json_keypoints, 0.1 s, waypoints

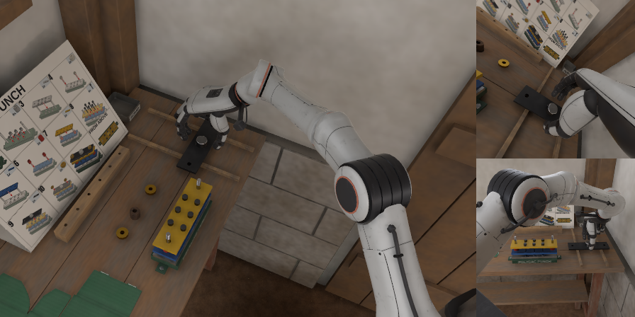R 129 -775 43, 2 -1 -100, 69 -72 2, 70, tips 21 21 177, 34 112 178, 9 112 178, -14 57 94, -30 56 85. Base. Camera 487 -39 997, -35 -52 -78, -90 42 12
{"arm": {"points": [127.1, -774.5, 162.8, 98.0, -742.9, 42.1, 160.5, -807.6, 43.6], "thumb": [21.1, 20.6, 176.7], "index": [33.8, 111.7, 178.1], "middle": [8.8, 112.0, 178.1], "ring": [-13.8, 57.4, 93.9], "little": [-30.1, 55.6, 84.6]}, "base": [0.0, 0.0, 0.000]}

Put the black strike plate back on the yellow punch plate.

{"arm": {"points": [127.3, -772.7, 145.9, 98.5, -741.6, 25.0, 160.3, -807.0, 26.9], "thumb": [21.1, 21.4, 176.7], "middle": [8.7, 110.7, 178.0], "ring": [-13.8, 57.6, 94.0], "little": [-29.7, 55.6, 84.8]}}
